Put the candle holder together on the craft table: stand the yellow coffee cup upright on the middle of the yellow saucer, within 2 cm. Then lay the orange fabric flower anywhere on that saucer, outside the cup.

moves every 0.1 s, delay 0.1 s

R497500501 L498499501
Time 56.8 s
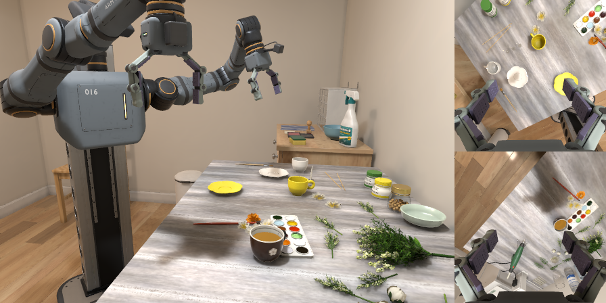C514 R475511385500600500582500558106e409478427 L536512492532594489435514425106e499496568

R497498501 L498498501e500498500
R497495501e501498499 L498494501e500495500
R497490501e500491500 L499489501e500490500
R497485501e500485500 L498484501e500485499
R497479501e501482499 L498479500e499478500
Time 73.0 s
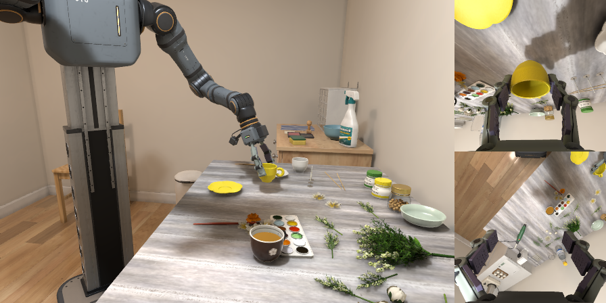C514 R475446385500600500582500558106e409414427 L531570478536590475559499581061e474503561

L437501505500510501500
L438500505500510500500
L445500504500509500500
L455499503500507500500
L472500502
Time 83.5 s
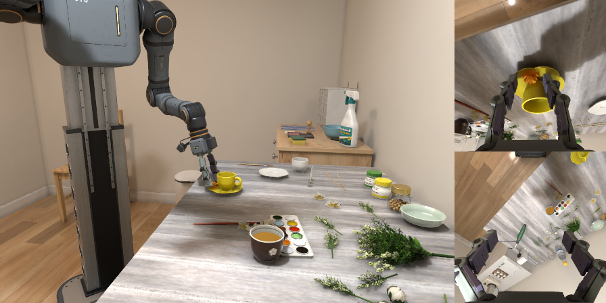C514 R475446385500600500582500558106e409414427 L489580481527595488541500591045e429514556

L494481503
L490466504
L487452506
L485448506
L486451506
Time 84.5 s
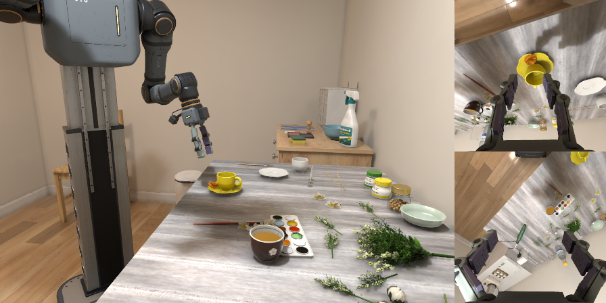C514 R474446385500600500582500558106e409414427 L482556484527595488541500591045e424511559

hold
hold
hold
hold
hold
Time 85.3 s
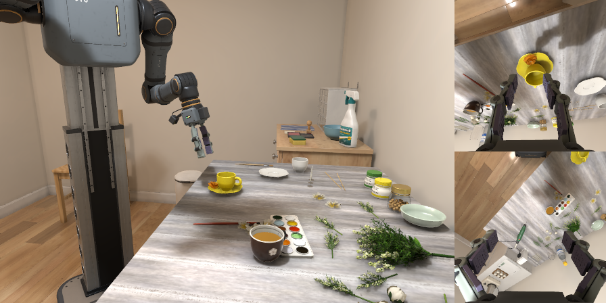C514 R475446385500600500582500558106e409414427 L483556484527595488541500591045e424511559

done
